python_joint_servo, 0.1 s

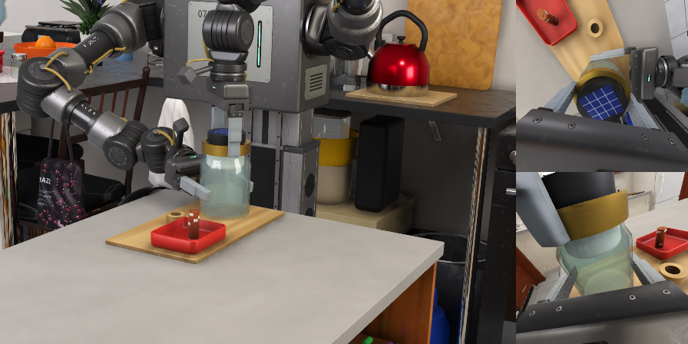R joints 71 8 -116 102 24 -24 -111, 473 192 935, 34 92 -18, 94 -35 0, 93. L joints 124 24 -121 117 -63 20 136, 472 187 1020, 0 0 -100, -68 -73 0, 87. Torso joints 722. Camera 1824 941 1363, -86 -44 -25, -46 89 3
right.servo_j([1.245, 0.148, -2.019, 1.774, 0.416, -0.426, -1.942])
right.gripper.move(0.093)
left.servo_j([2.156, 0.423, -2.108, 2.036, -1.093, 0.354, 2.377])
left.gripper.move(0.087)
torso.move(0.722)

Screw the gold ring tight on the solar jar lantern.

right.servo_j([1.242, 0.148, -2.020, 1.771, 0.421, -0.423, -1.948])
right.gripper.move(0.082)
left.servo_j([2.173, 0.414, -2.138, 2.039, -1.062, 0.357, 1.867])
left.gripper.move(0.077)
